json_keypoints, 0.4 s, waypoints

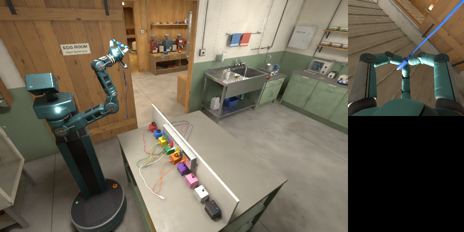R -1 460 1734, -82 47 33, -50 -87 0, 14, tips 0 -17 136, 12 7 136, -13 7 136. Base. Camera 1151 192 1943, -71 43 -56, 51 86 3
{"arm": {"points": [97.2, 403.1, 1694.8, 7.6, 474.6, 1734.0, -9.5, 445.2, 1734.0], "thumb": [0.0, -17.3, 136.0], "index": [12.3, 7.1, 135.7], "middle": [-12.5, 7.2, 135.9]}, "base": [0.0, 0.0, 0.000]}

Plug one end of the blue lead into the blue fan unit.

{"arm": {"points": [99.6, 403.1, 1695.0, 6.5, 468.6, 1734.2, -3.5, 451.3, 1734.2], "thumb": [0.0, -14.2, 134.3], "index": [10.4, 4.1, 133.7], "middle": [-13.0, 5.2, 134.7]}, "base": [-70.5, -0.1, 0.003]}
